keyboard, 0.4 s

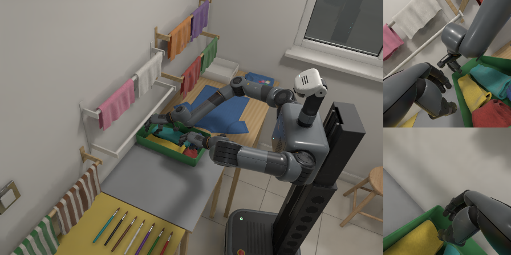R -143 1253 1288, -35 94 5, -93 -35 12, 30, tips 17 24 124, 26 70 125, 6 70 124, -15 70 121. L 57 1200 1145, -41 89 22, 78 47 -42, 32, tips 17 -23 124, 26 -71 125, 6 -71 125, -15 -71 121. Base. Camera 1346, 5 68 73, 100 -7 0

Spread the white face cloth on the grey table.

R> d31 r5 s6 k4 e2 j2 L> a2 r21 s9 i7 q2 l1
